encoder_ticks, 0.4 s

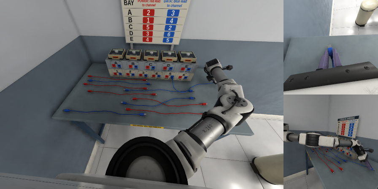R joints 60 93 -101 52 -119 66 78, 849 -520 42, 23 -61 -76, -96 -26 -8, 14. Torso joints 607. Base. Head 5 50. Camera 247 7 544, 64 6 -76, 9 -100 0
2730,3107,896,2637,698,2799,2938,14,607,0,0,2048,2105,2616

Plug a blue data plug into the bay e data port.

2839,3150,920,2860,718,2769,2861,0,607,0,0,2048,2105,2616
